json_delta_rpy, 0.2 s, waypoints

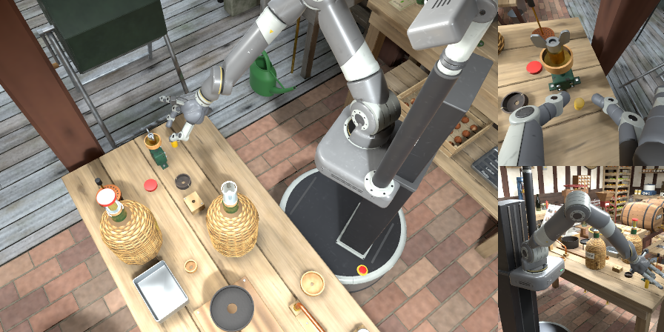R 640 323 95, 45 53 -72, 78 -63 2, 39, tips 0 -32 176, 30 125 157, 0 30 178, -30 125 157. Base. Camera -60 836 1249, 29 -41 -86, -82 -57 0

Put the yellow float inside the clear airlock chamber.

{"arm": {"position": {"x": -0.6, "y": 0.8, "z": -12.1}, "grip": 0.24, "thumb": {"thumb_x": 0.0, "thumb_y": 1.0, "thumb_z": 0.0}, "index": {"index_x": 0.0, "index_y": 0.4, "index_z": -0.6}, "middle": {"middle_x": 0.0, "middle_y": -1.0, "middle_z": 0.0}, "ring": {"ring_x": 0.0, "ring_y": 0.0, "ring_z": -0.4}}}
